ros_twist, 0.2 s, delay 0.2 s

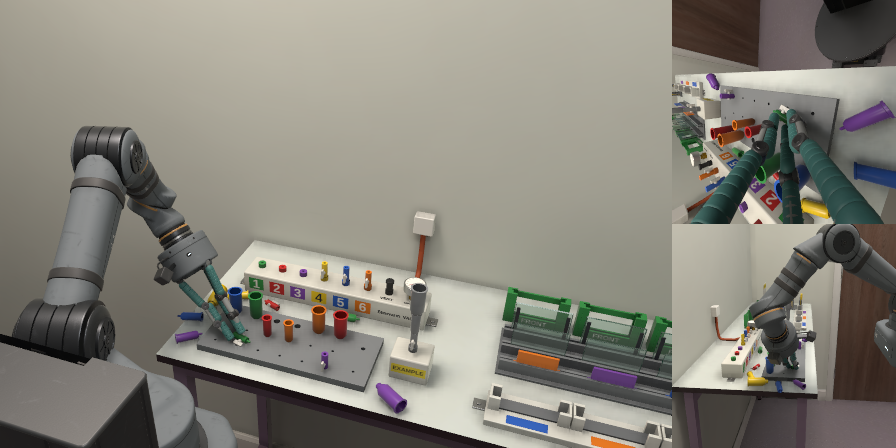R 450 77 854, -19 -64 -75, -73 60 -33, 15. Base. Camera -390 -394 1641, 82 27 -50, 32 -95 2

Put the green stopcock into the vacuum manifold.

twist: {linear: {x: 0.007, y: -0.001, z: 0.092}, angular: {x: 0.20, y: 0.05, z: 0.05}}
gripper: {position: 0.000}
cmd_vel: {linear: {x: 0.000, y: 0.000}, angular: {z: 0.00}}
